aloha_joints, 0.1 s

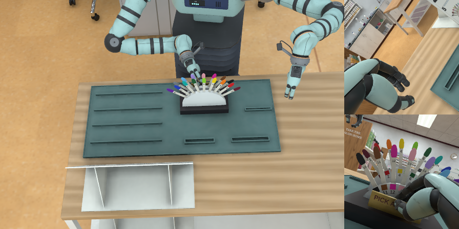R joints 56 40 -89 131 -7 -92 148, 397 22 58, 47 58 -67, 82 0 57, 0, tips 15 43 99, 18 54 107, 3 53 106. L joints 64 82 -31 99 104 -92 55, 559 359 254, 0 1 -100, -100 8 0, 16, tips 12 -25 104, 20 -53 105, 5 -53 105. Torso joints 216. Base. Camera 1625 192 1605, -56 -14 -82, -17 98 -6
[1.119, 1.424, -0.543, 1.732, 1.821, -1.602, 0.961, 0.19, 0.012, -0.025, 0.104, 0.020, -0.053, 0.105, 0.005, -0.053, 0.105, 0.986, 0.695, -1.549, 2.287, -0.121, -1.608, 2.576, 0.00, 0.015, 0.043, 0.099, 0.018, 0.054, 0.107, 0.003, 0.053, 0.106, 0.216, 0.000, 0.000, 0.000]

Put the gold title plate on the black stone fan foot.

[1.119, 1.424, -0.543, 1.732, 1.821, -1.602, 0.961, 0.19, 0.012, -0.025, 0.104, 0.020, -0.053, 0.105, 0.005, -0.054, 0.105, 0.997, 0.695, -1.514, 2.295, -0.011, -1.598, 2.544, 0.00, 0.015, 0.045, 0.098, 0.018, 0.051, 0.106, 0.003, 0.051, 0.106, 0.216, 0.000, 0.000, 0.000]
